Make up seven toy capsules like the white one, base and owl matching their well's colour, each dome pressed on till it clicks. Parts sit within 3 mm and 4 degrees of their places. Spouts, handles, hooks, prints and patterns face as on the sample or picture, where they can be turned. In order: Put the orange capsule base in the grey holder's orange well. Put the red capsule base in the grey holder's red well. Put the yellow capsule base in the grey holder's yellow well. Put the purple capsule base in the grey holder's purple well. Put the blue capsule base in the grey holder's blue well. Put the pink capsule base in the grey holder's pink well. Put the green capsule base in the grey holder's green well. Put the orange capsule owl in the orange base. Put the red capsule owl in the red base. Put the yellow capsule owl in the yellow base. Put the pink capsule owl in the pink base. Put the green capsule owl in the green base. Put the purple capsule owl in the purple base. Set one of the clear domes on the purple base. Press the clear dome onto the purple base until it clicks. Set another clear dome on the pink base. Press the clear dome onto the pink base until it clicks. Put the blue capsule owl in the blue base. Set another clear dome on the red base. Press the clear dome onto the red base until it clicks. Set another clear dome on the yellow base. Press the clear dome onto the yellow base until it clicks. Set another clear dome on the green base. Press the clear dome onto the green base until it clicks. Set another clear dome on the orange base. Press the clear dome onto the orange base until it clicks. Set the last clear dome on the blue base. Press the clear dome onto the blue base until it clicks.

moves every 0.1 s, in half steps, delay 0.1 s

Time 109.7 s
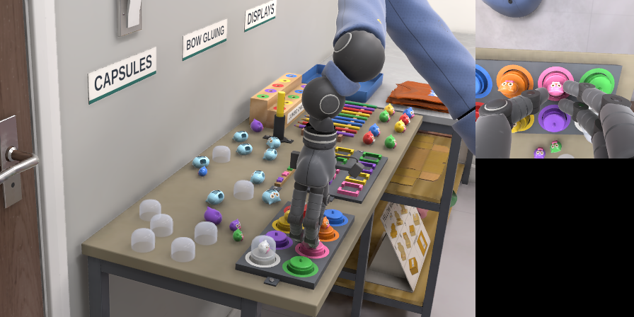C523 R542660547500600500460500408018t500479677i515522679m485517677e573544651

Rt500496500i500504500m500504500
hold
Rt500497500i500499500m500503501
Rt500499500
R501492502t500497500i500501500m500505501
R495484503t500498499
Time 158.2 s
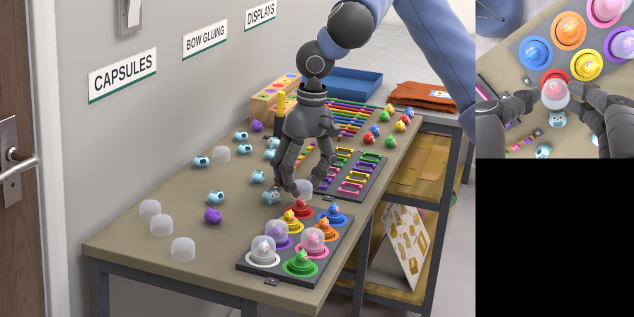C523 R541655587500600500415500447037t500469676i515528678m485528678e594550682

R502522499
R503512501
hold
hold
hold
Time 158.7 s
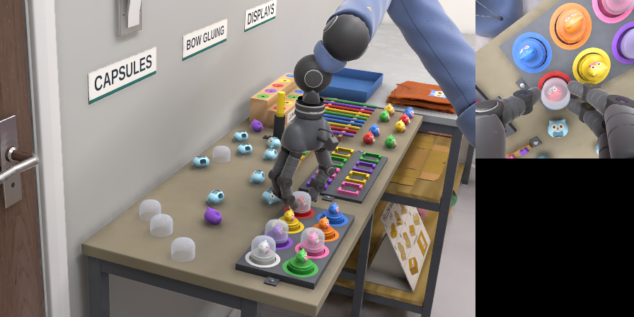C523 R541660587500600500415500447037t500469676i515528678m485528678e592551683

Rt500506498i500495499m500496499
Rt500502500i500498500m500499500
Rt500499500i500501500m500501500
Rt500498500i500502500m500502500
Rt500497500i500503500m500503500
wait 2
Ri500502500m500502500
hold
R503488498
R504476499t500504500i500495500m500496500
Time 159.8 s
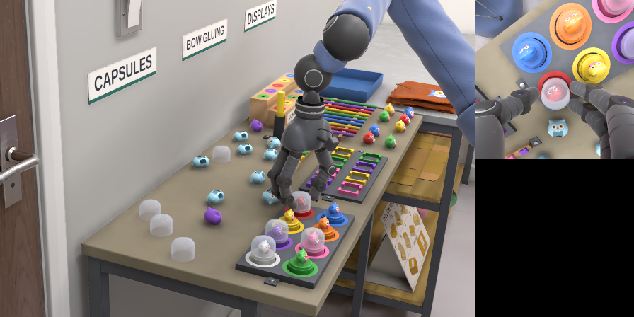C523 R541659587500600500415500447045t500465677i515533678m485533678e593551683

R503472501t500512500i500487500m500488500
R503474501t500512500m500488500
R502480499t500512500i500488500m500488500
R502484499t500503499i500497499m500498499
R503490501t500506498i500495498m500496498
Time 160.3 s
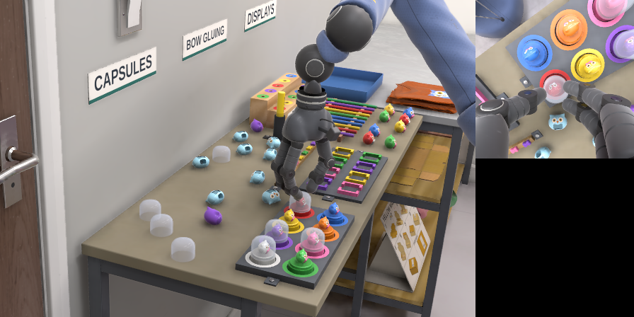C523 R541654587500600500415500447019t500478677i515519678m485520678e595549682

R503494501t500501500i500499500m500499500
Rt500504500i500497500m500497500
Rt500505499i500496499m500496500
Rt500501500i500499500m500498500
R503500501t500501500i500499500
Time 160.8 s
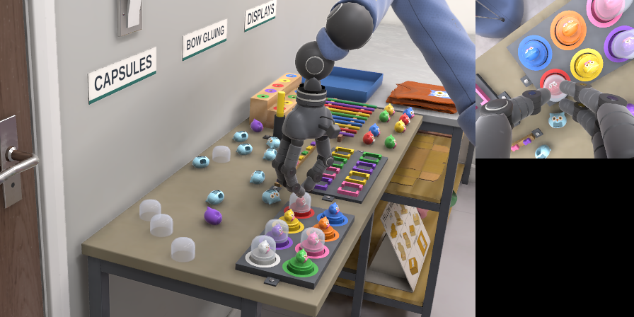C523 R541653587500600500415500447010t500484675i515515677m485517677e596549682

R503502501t500502500i500498500m500498500
R502502499t500498501i500501501m500500501
R502504499t500498501
R503506501i500502501
R503510501i500503501
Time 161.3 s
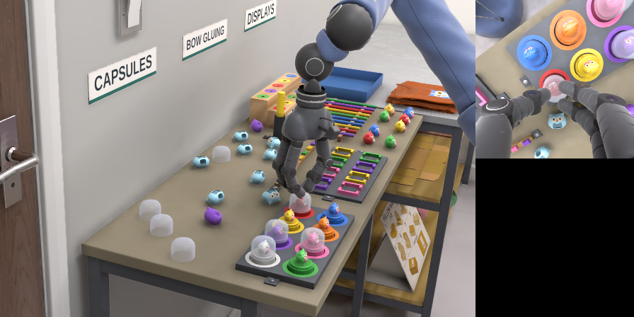C523 R541654587500600500415499447011t500482676i515515677m485516677e595549682

R503516501
R503520501i500504502m500502501
R504522502i500505502
R504526502m500503502
R504526502i500506503
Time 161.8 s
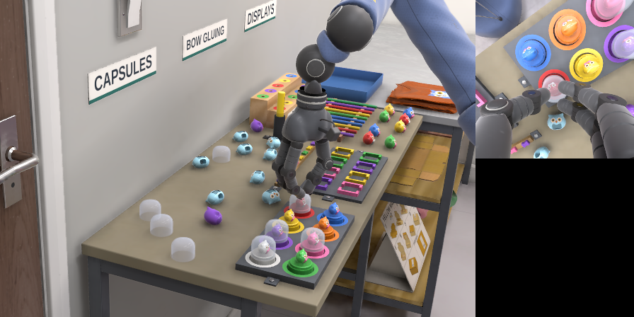C523 R541655586498600499415498447010t500482677i515514676m485515676e594550683

Ri500507504m500504503
Rt500502499i500504502m500503502
Rt500505498i500501501m500501501
hold
Rm500500501
R504516502
R506506501
R506496501t500502499i500503502m500502502e503492493
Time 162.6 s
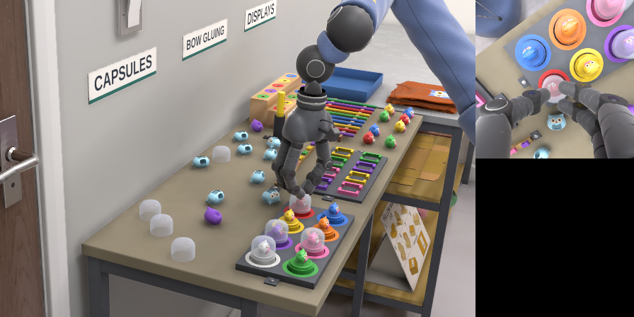C523 R541655587499600499415499447010t500482676i515514675m485515676e595550683

R503488501t500496500i500506502m500505502
R497482499t500484501i500516502m500515502
R489480498t500479501i500520501m500519501
R467486498
R440492497i500509500
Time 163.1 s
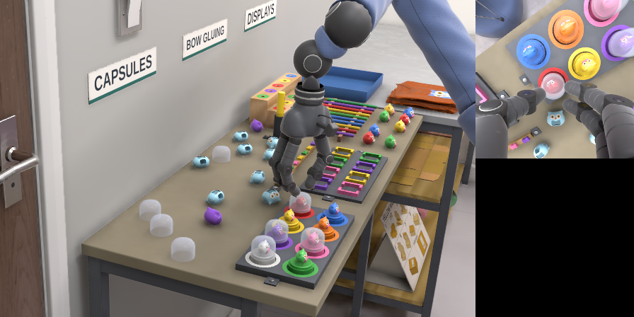C523 R540652587500600500415500447034t500471677i515527678m485527678e596547681

R415498495
R400500495
R396500495
R396500495
R395500494
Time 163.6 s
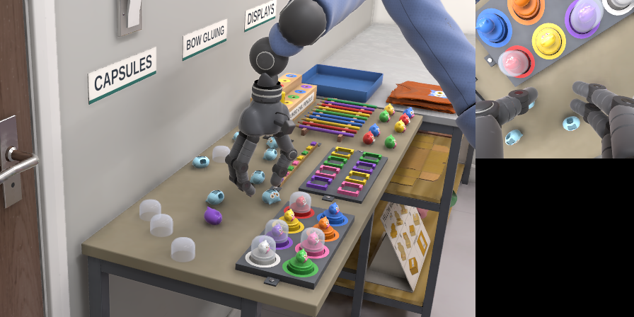C523 R514652584501600500415501447051t500462676i515536678m485536678e583545666

R395500494e450498437
R395500494
R395498494
R395500494
R396500493
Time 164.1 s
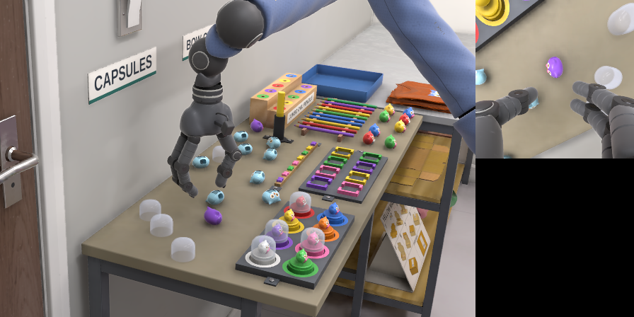C523 R485653582501600500415501447051t500462676i515536678m485536678e570545647

R407502495
R423502496
R450506497
R474510498
R493506500
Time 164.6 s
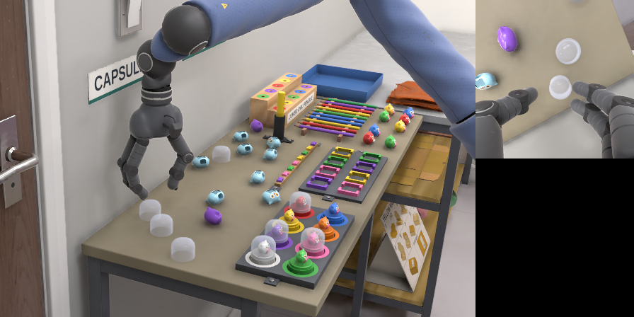C523 R465654580501600500415501447051t500462676i515536678m485536678e562548635

R500500500
hold
hold
R502506499
R502516499
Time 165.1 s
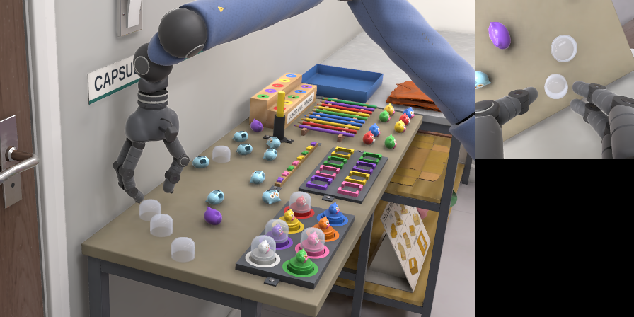C523 R463656580500600500415500447051t500462676i515536678m485536678e561549635

R502526499
R503530501
R503526501
R502520499t500504500i500496500m500496500
R502512499t500511500i500489500m500489500
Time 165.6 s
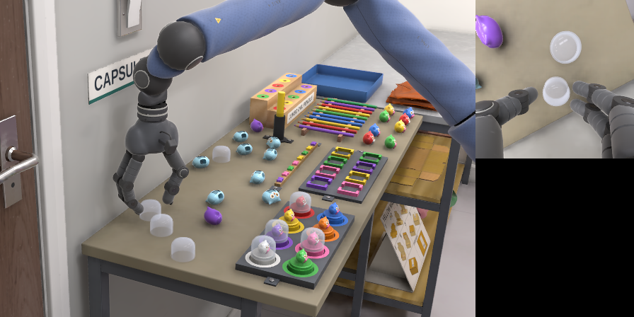C523 R463664580500600500415500447051t500462676i515536678m485536678e558553637

R503506501t500503500i500498500m500497500e494504494
Rt500502500i500498500m500498500e496502493
Rt500501500i500499500m500499500
Rt500505499i500496499m500495499
Rt500508499i500494499m500493499
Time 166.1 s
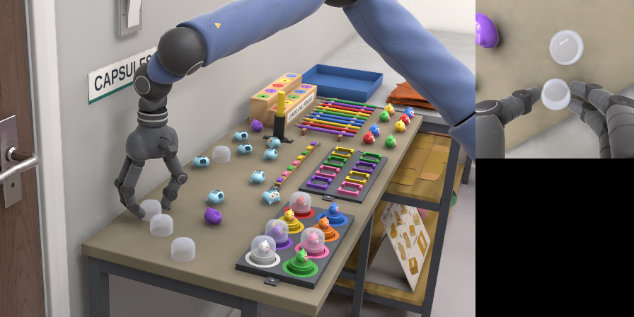C523 R463665580500600500415500447040t500468677i515530678m485531678e559552636

R503494501t500509498i500493499m500493498
R504486499t500508498i500494499
R506474498t500508498i500494499m500493498
R524460496
R546452493500502500500
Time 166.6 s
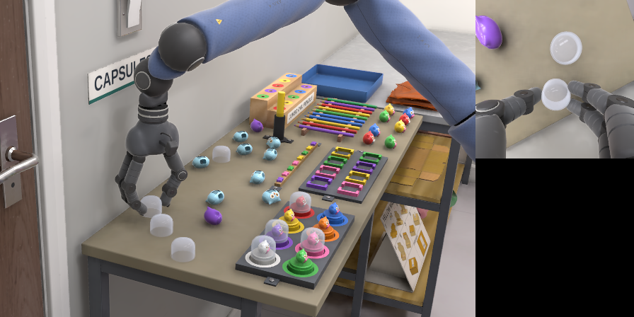C523 R464662580500600500415500447036t500470677i515529678m485529678e560551636

R573454487500506500500
R593466484500506500500t500507498i500495499
R604476483502508499500t500506498m500494499
R606482482501508497500t500507498
R606486482501508497500t500508498i500494499m500493499e533496545
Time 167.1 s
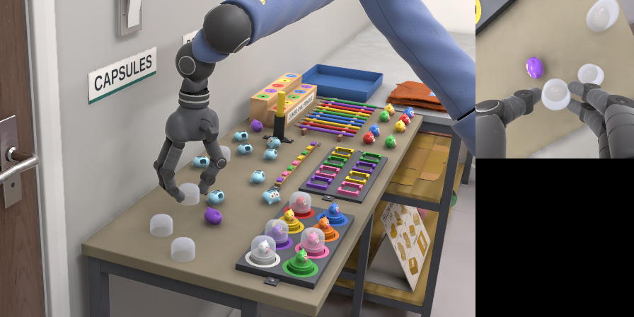C523 R489653576499600500412499452037t500470676i515529678m485529678e572546650

R606486482499508498500e532496544
R608484481499508498500m500493498
R606486482499508498500
R605486480501508497500
R602486480501508497500
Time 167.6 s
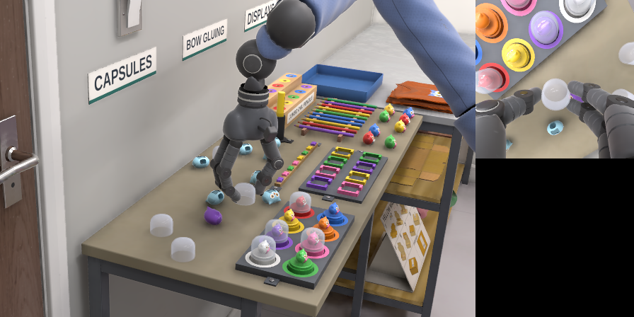C523 R517650573499600500409499459036t500470677i515528678m485529678e581545662

R594490483
R580494487498504497500
R554502490
R530508494501502497500
R512506497
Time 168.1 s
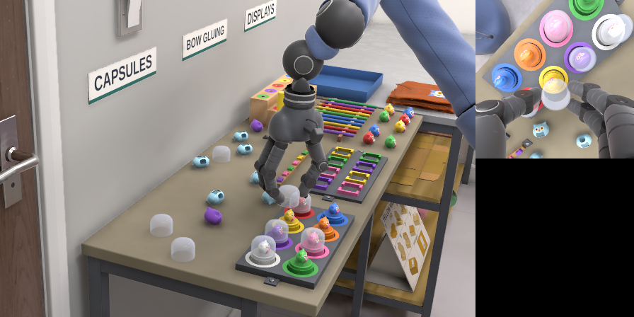C523 R534649570499600500407499462036t500470677i515528678m485529678e584545668

hold
hold
R503498501
R503500501
R502514499
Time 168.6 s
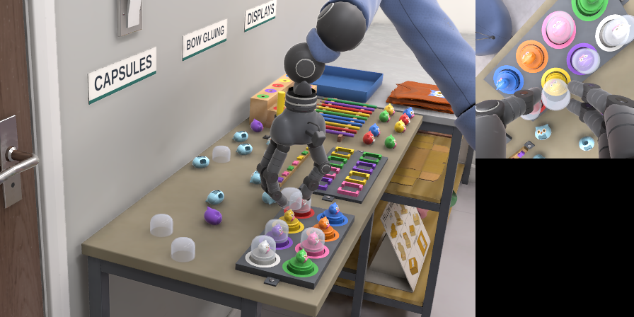C523 R535650570500600500407500463036t500470677i515528678m485529678e584546668

R503528498
R503534498e483518504
R502532499e484518506
R503522501e487516506
R503512501e490512507
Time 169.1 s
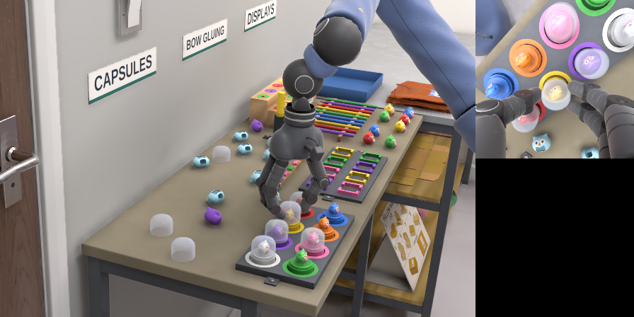C523 R535659570500600500407500462036t500470677i515528678m485529678e580549668

Rt500506499i500496499m500495499
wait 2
Rt500505499i500497499m500496499
Rt500502500i500499500m500499500
Rt500499500i500501500m500501500
Rt500498500i500502500m500502500
Rt500496500i500503500m500503500
Ri500503500m500503500
